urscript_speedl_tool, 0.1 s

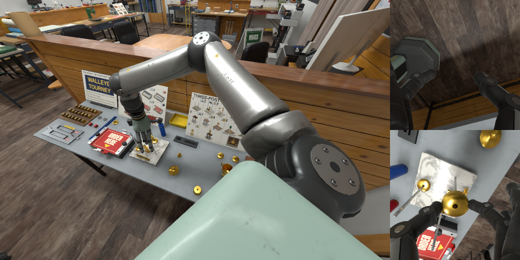R -238 531 417, 2 100 1, 12 1 -99, 36, tips 0 -27 145, 23 78 145, 0 26 146, -23 77 145. L -556 561 -63, 0 100 0, -66 0 75, 56, tips 0 37 145, 23 -95 136, 0 -36 147, -23 -95 136. Base. Camera 732, 0 75 66, 100 0 0

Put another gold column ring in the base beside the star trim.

speedl(in_tool([-0.003, -0.002, 0.021, 0.00, 0.00, 0.00]), a=5) # right
rq_move(213) # right
set_thumb([0.000, 0.000, 0.000]) # right
set_index([0.000, 0.000, 0.000]) # right
set_middle([0.000, 0.000, 0.000]) # right
set_ring([0.000, 0.000, 0.000]) # right
speedl(in_tool([0.000, 0.000, 0.000, 0.00, 0.00, 0.00]), a=5) # left
rq_move(142) # left
set_thumb([0.000, 0.000, 0.000]) # left
set_index([0.000, 0.000, 0.000]) # left
set_middle([0.000, 0.000, 0.000]) # left
set_ring([0.000, 0.000, 0.000]) # left
set_base([0.000, 0.000, 0.00])
